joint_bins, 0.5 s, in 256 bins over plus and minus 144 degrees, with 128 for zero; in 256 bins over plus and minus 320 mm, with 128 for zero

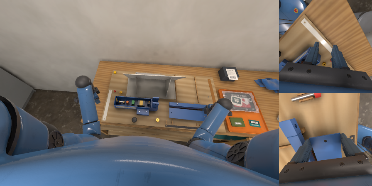R joints 38 5 86 0 -91 -127, 388 -459 861, 0 -1 -100, -100 3 0, 80. L joints 20 0 110 0 -110 -71, 408 335 957, 0 0 -100, 77 63 0, 36. Torso joints 805. Base. Camera 95 5 1711, 46 4 -89, 9 -100 0

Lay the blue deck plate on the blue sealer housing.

128 128 128 128 128 128 189 128 128 128 128 128 128 98 128 128 128 128
